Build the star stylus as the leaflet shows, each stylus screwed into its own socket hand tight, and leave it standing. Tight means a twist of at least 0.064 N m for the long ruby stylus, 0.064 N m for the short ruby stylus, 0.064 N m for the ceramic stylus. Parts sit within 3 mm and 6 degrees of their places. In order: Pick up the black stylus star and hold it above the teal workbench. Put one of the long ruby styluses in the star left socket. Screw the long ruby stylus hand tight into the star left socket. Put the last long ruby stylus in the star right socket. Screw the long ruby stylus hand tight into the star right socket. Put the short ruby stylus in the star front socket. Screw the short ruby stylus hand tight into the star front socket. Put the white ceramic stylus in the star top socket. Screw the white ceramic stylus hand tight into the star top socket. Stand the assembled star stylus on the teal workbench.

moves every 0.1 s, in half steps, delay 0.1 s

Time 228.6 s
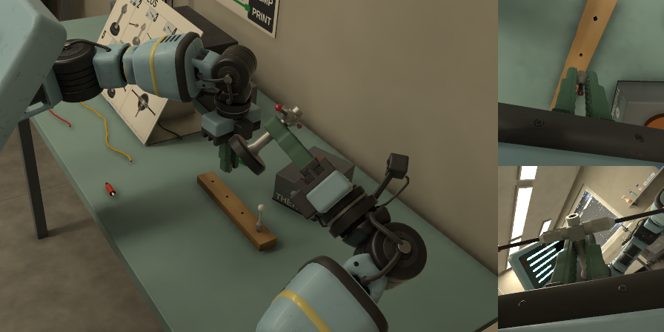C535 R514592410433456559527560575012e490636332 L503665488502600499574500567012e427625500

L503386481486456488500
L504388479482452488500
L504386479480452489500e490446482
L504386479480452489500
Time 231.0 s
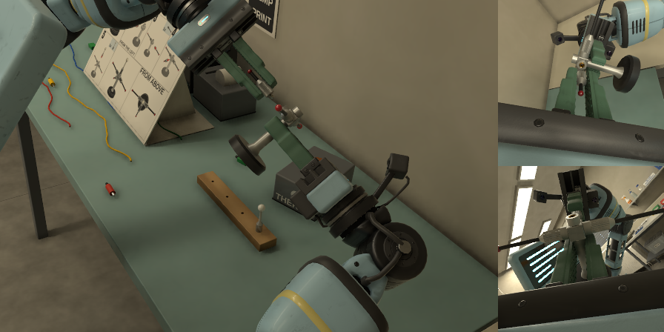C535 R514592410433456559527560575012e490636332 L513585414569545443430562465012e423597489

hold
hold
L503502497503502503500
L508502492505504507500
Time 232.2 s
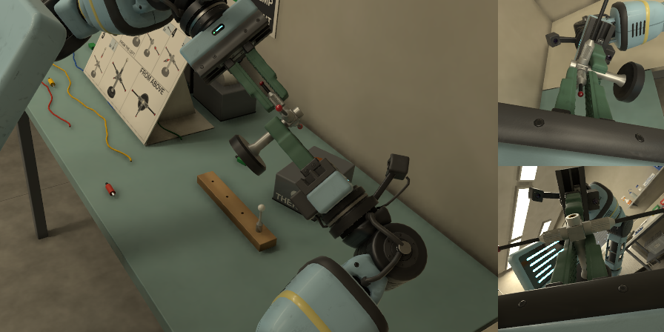C535 R514592409433456560527560575012e490636332 L516587411565548442426557464012e426597485

L499500498460470534500
L500500500467476529500
L502502499509506492500
L502502499554538453500
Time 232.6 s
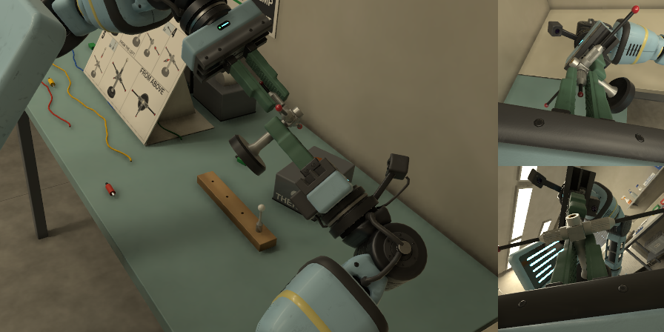C535 R514592409433456560527560575012e490636332 L516587411565549442425532442012e425596484

L501502497575554435500
L501502497581560430500
L501502497581560430500
L501502497581558430500
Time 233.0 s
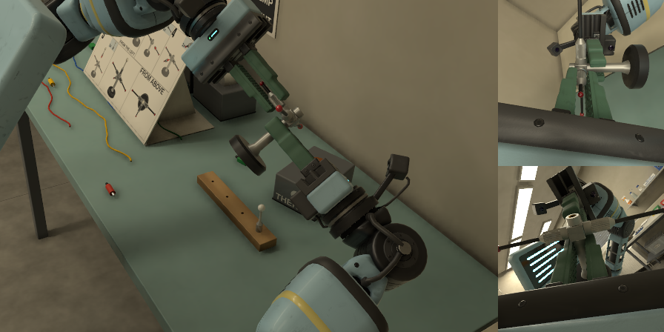C535 R514592409433456559527560575012e490636332 L516587411565548442442581502012e427599484

L502502499581558430500
L500502500581560430500
L500502500581560430500
L501502497583560430500
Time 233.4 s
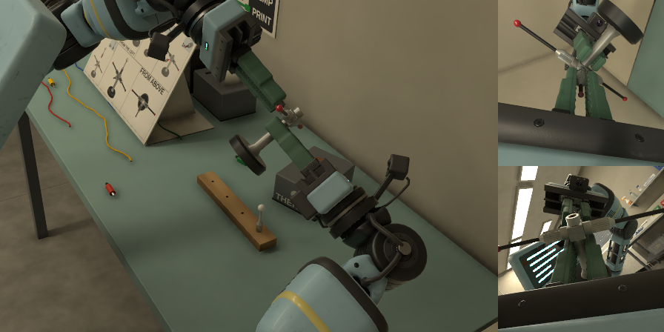C535 R514592409433456559527560575012e490636332 L516587411566548442501576565012e429601484

L501502497581560430500
L501502497581560430500
L502502499583560430500
L500500500581558430500
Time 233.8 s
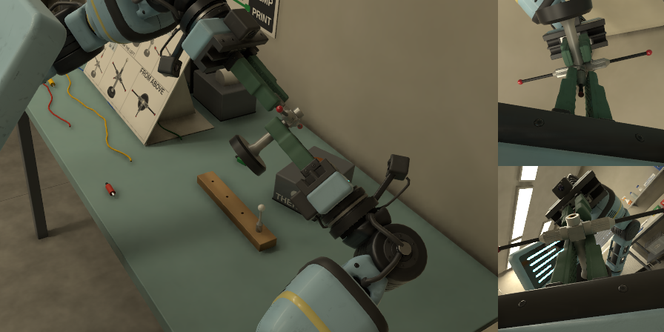C535 R514592409433456559527560575012e490636332 L516587411566548442560513579012e430604484

L500500500579558431500
L502500499578558434500
L501500497576556435500e501500497
L501502497576554435500
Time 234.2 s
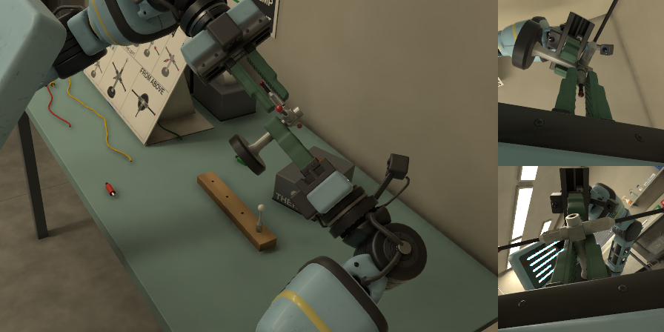C535 R514592409433456559527560576012e490636332 L516587411565548442574442535012e432605484

L499500498576556435500
L502500499576556435500
L502502499576556435500
L501502497576556435500
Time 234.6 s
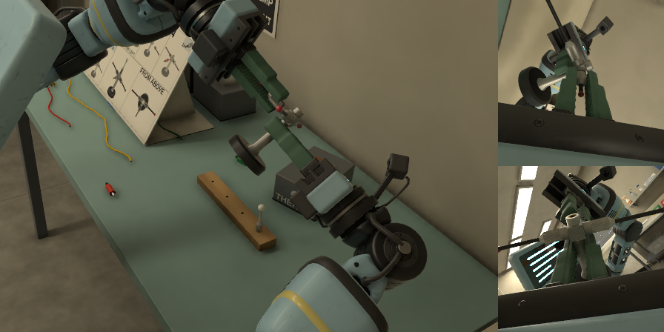C535 R514592409433456559527560575012e490636332 L516587411566548442535412467012e432606483

L499500498576556435500
L498498501580556433500
L494496502579558431500
L493494505579558431500
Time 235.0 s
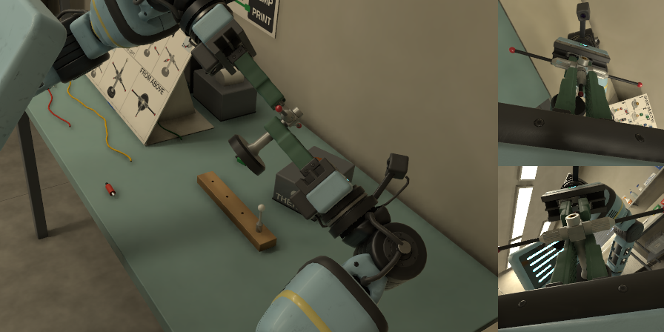C535 R513592410432456559527560576012e490636332 L516587411566548442472445422012e433607483

L493496505559544451500
L495496504527520477500
hold
hold
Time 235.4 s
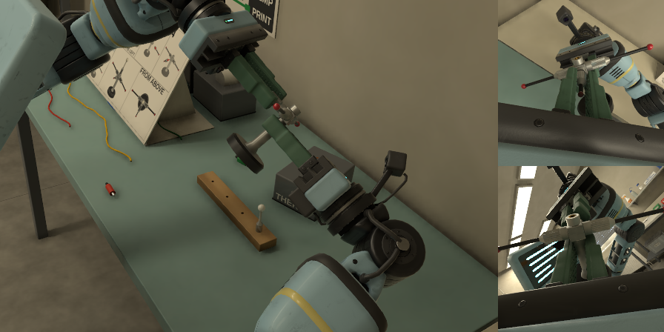C535 R513592410432456559527560575012e490636332 L515587411565548442441485421012e433608483

L497496503468476527515
L497496503436454554509
L497496503424444565500
L500500500424444567500
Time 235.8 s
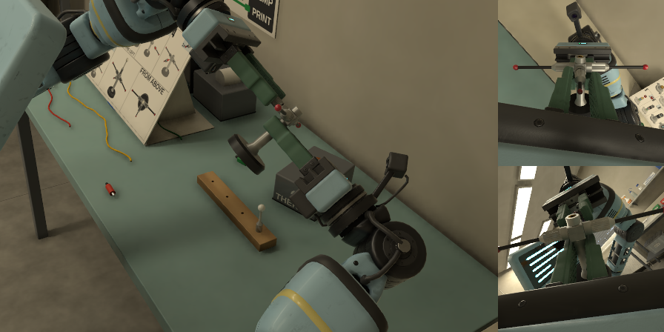C535 R513592410433456559527560575012e490636332 L515586412566548442467449420021e433607484

L500500500424444565500e494490502
L500500500424444565500
L498500501424444565500
L500502500424446565500
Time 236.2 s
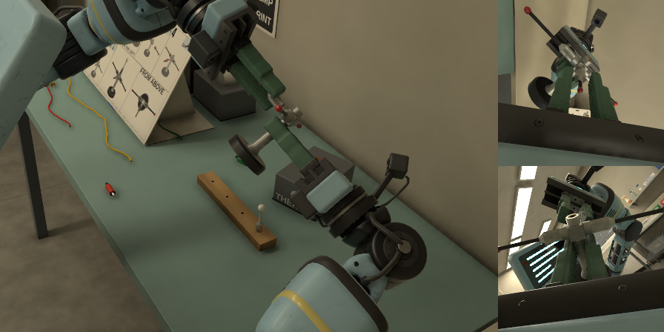C535 R514592410433456559527560575012e490636332 L515586412566549442530413461021e432606484

L500502500425446565500
L500500500425444565500
L500498500424444565500
L500498500422442566500e493490503
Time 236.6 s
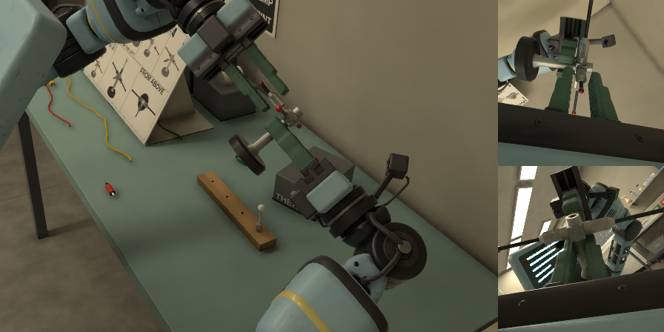C535 R514592410433456559527560575012e490636332 L515587412566549442572437528021e431605484

L500500500421442569500
L499500498421442569500
L500502500420442567500
L500500500420442567500
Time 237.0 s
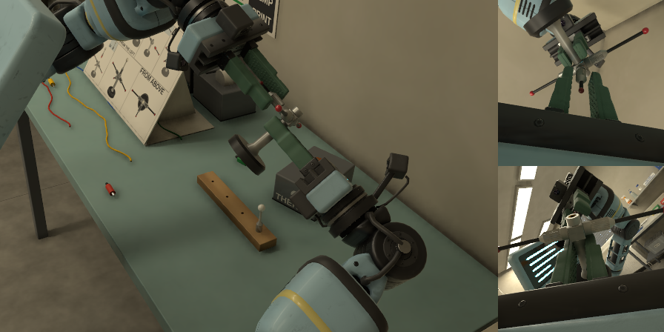C535 R514592410433456559527560575012e490636332 L515586411565549442563507577021e430603484

L499500503421442569500
L499498503421442569500e490486502
L500500500421442569500
L500500500421442569500
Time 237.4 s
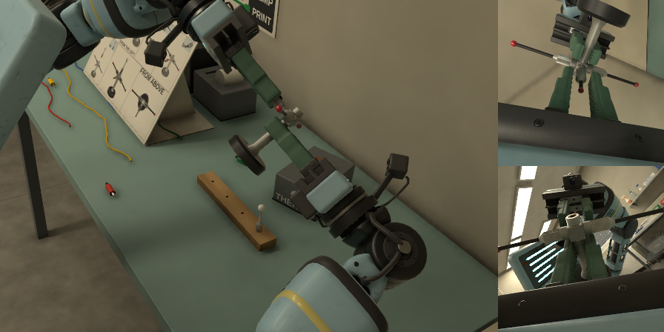C535 R514592410433456559527560575012e490636332 L515587412566548442499578563021e428601485

L500500500421442569500
L500500500421442569500
L499500498421442569500
L498500501421442569500
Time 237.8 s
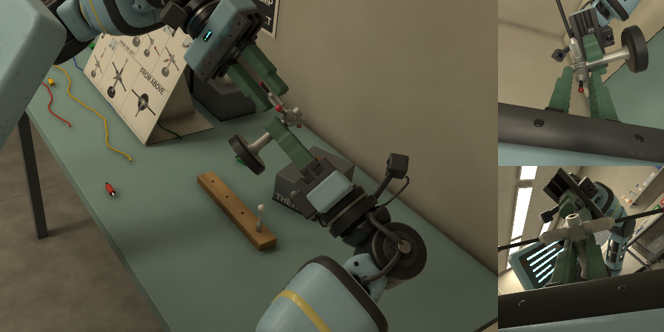C535 R514592410433456559527560575012e490636332 L515587412566548442446584508021e427599485

L498498501421442569500e487480499
L500500500421442569500
L500498500456468539488
L500500500520514485500
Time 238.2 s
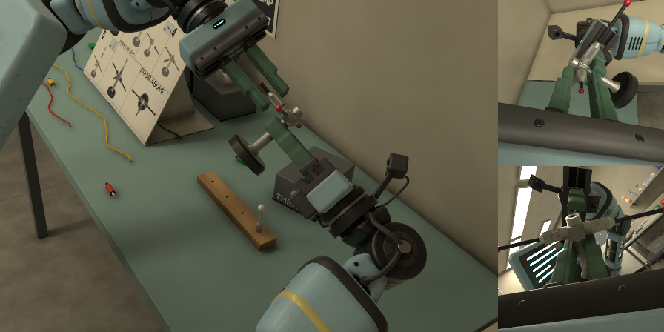C535 R514592410433456559527560575012e490636332 L515587412566548442425535444021e424596485

L500500500563546445500
L500502500577556432500
L500500500579558431500
L500500500581558430500
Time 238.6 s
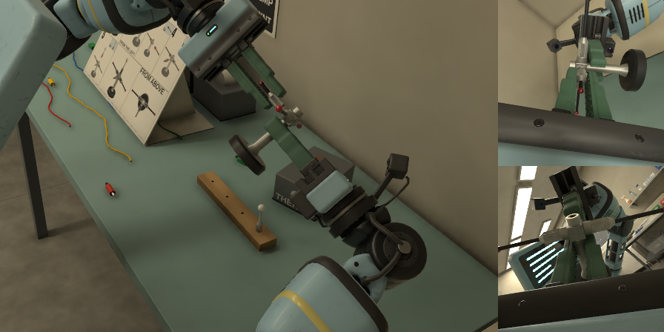C535 R514592410433456559527560575012e490636332 L515587412566548442437577493012e426598485

L500500500579558431500
L500500500580558433500
L502500499581558430500
L502500499579558431500
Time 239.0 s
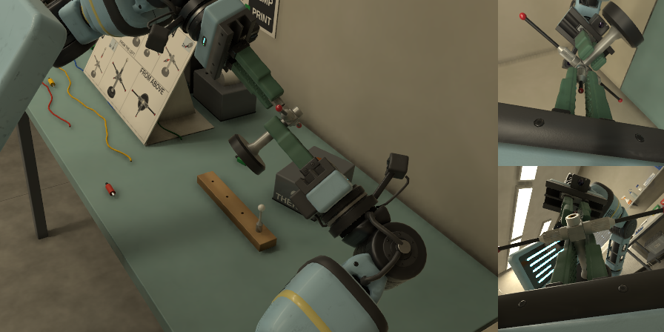C535 R514592410433456559527560575012e490636332 L515586412565549442494580560012e428600485

L500500500577558432500
L500500500579558431500
L500500500579558431500
L499500498579558431500
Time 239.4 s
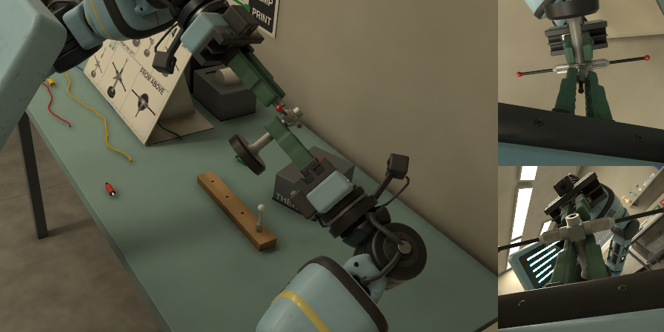C535 R514592410433456559527560575012e490636332 L515587412566548442555522581012e430603485

L500500500579558431500
L500500500581558430500
L502500499579558431500
L501500497576556435500
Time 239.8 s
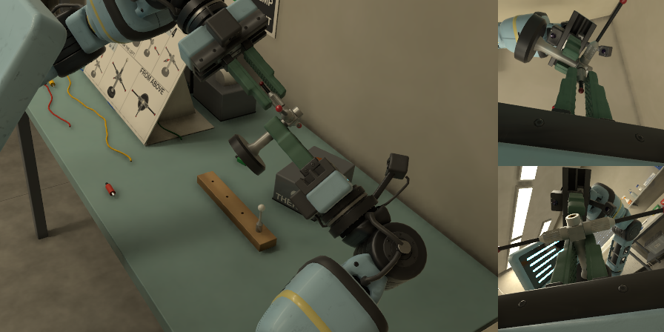C535 R514592410433456559527560575012e490636332 L515587412566548442575448541012e431605484

L499500498576556435500
L499500498576556435500
L500500500576556435500
L500500500575554435500e500498500
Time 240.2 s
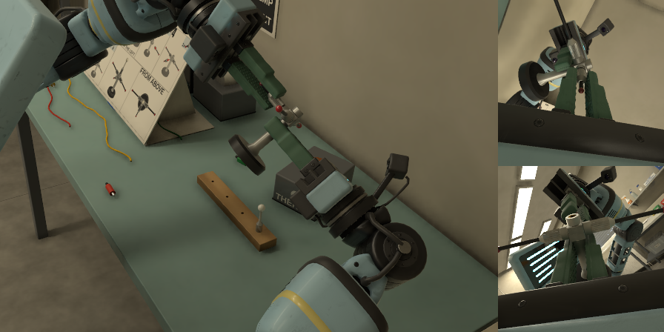C535 R514592409433456559527560576012e490636332 L515587412566548442541413473012e432606484

L502500499575554435500
L499500498576556435500
L499500498576556435500
L500502500576554435500
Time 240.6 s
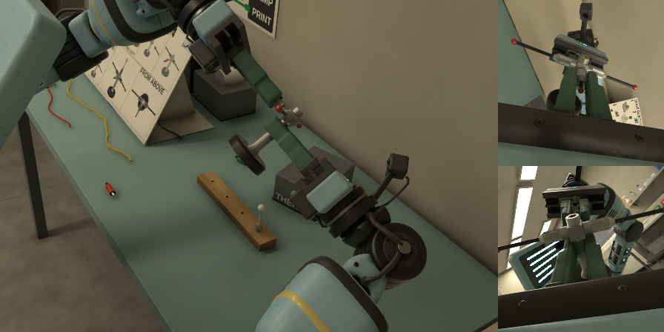C535 R514592410433456559527560575012e490636332 L515587412566548442479438425012e432607484

L502500499565548444514
L500500500513510490509
L499500498457468538500
L500500500430448560500
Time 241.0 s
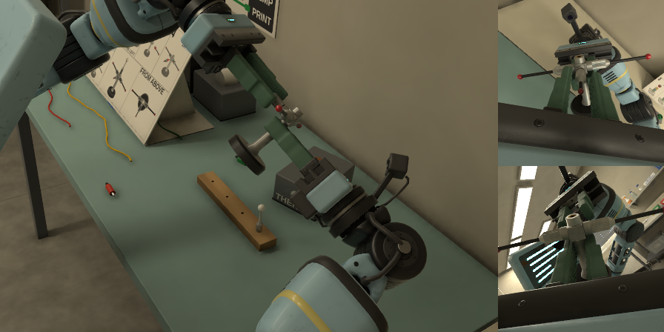C535 R514592410433456559527560575012e490636332 L515587411565549442454464419021e433607483

L500500500425444565500
L500500500424444565500
L500500500425444565500
L498500501425444565500e494490502
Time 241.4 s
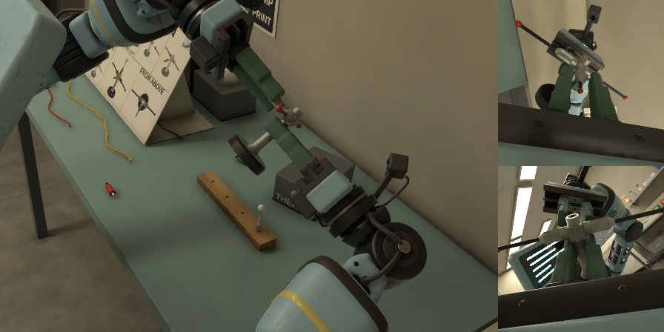C535 R514592410433456559527560575012e490636332 L515587411566549442515417447021e432607483

L498498501423446564500
L500498500423446564500
L501502502424444565500
L500500500424444567500
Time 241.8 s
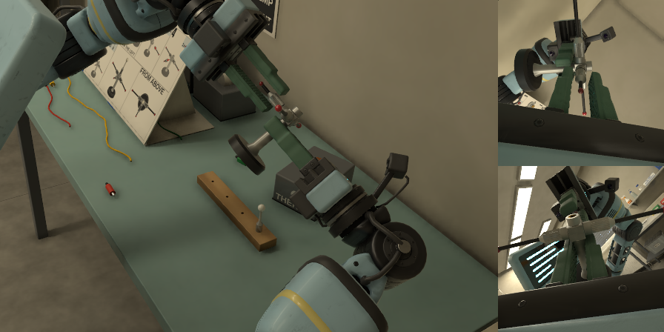C535 R514592410433456559527560575012e490636332 L515587411566548442565425512021e431606484

L500500500422444566500
L499500498422442566500e493488503
L500500500421442569500
L498498501421442569500
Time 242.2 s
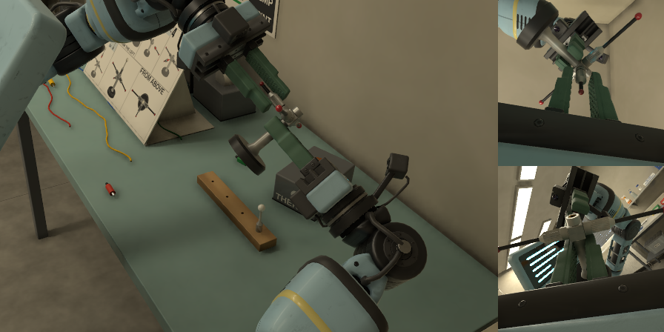C535 R514592410433456559527560575012e490636332 L515587411566548442571487570021e430604484

L500502500419442570500
L500500500421442569500
L500500500423442568500
L498498501421442569500
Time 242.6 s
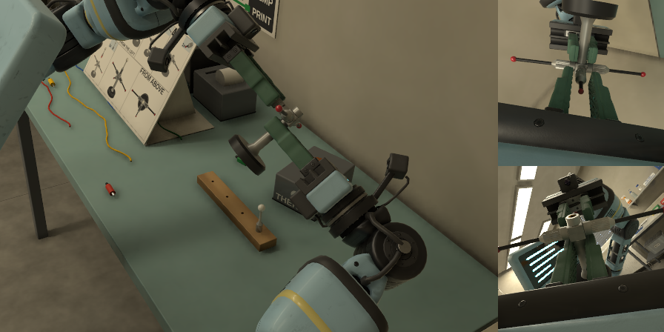C535 R514592410433456559527560575012e490636332 L515587411565549442524560577021e429602485

L498498501421440569500e488486503
L501500502423442568500
L500500500420442567500
L500500500418442568500
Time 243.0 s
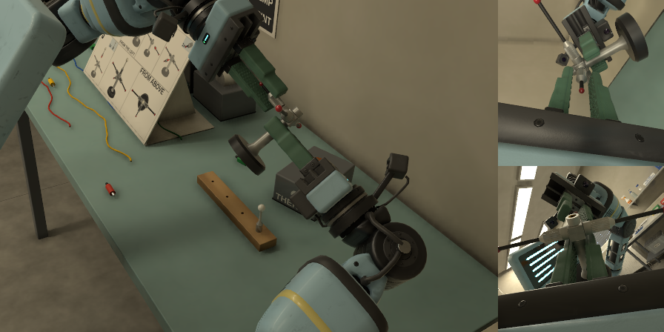C535 R514592410433456559527560575012e490636332 L515587412566549442459587526021e428600485

L500500500421442569500
L500500500421442569500e488478497
L499500498421442569500
L498500501438454553500
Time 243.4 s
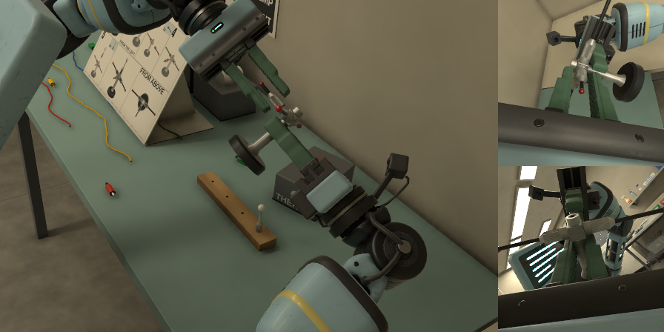C535 R514592410433456559527560575012e490636332 L515587411566548442425549456021e426597485

L498500501470478526500
hold
hold
hold
L500500500534524472488
